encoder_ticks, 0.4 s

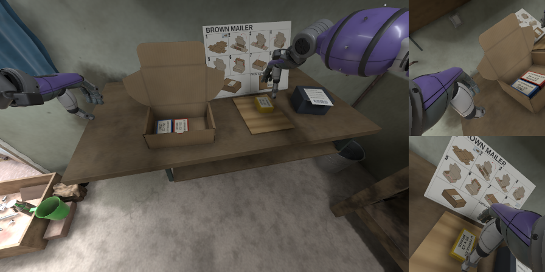R joints 133 53 -112 71 82 -48 33, 672 -373 931, 0 0 -100, 99 -14 0, 96, tips 15 -12 123, 21 106 124, 4 106 126, -13 107 122. L joints 128 69 -96 116 61 -45 44, 573 217 990, 25 -13 -96, -92 27 -27, 36, tips 15 -21 124, 21 -72 125, 4 -72 125, -12 -73 121. Torso joints 370. Base. Camera 181 -15 1248, 66 -13 -74, -19 -98 0
3561,2650,772,2857,2979,1506,2419,96,15,-12,123,21,106,124,4,106,126,-13,107,122,3502,2833,961,3366,2745,1538,2554,36,15,-21,124,21,-72,125,4,-72,125,-12,-73,121,370,0,0,2048

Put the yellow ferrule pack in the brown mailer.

3486,2624,738,2824,2949,1597,2465,96,15,-12,123,21,106,124,4,107,125,-12,106,122,3504,2833,962,3366,2746,1537,2554,36,15,-22,124,21,-71,125,4,-72,125,-12,-73,121,369,0,0,2048
